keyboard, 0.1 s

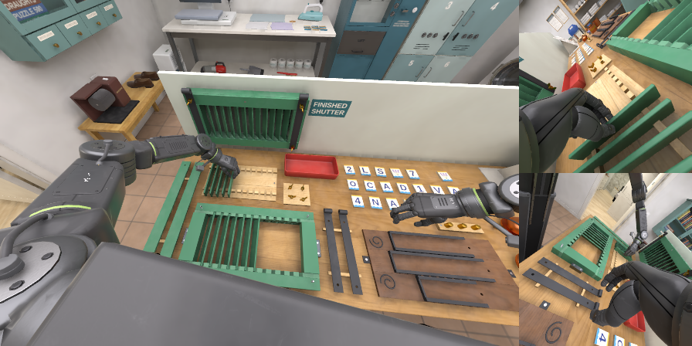R 398 457 161, 0 100 0, -97 0 26, 40, tips 13 13 104, 20 66 105, 5 66 105, -8 34 56, -18 33 50. L -125 645 438, 2 100 0, -100 2 9, 3, tips 12 -33 105, 20 -48 105, 5 -48 105, -8 -34 53, -18 -33 48. Base. Camera 690, 0 82 57, 100 0 0

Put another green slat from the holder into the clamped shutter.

L> d3 r16 s6 j1 x3 thumb -1 1 1 index 1 1 0
